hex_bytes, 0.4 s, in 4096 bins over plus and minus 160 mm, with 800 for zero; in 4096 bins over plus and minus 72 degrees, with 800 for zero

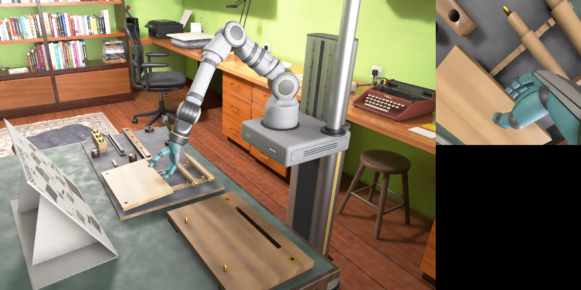R -204 558 1021, -78 44 -44, 38 90 23, 39, tips 12 18 104, 17 70 106, 3 70 106. Base. Camera 620, 0 42 91, 100 0 0

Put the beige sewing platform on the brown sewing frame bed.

7F98178197A57F48038CB80080080080A7F07F380D7EE802800800800
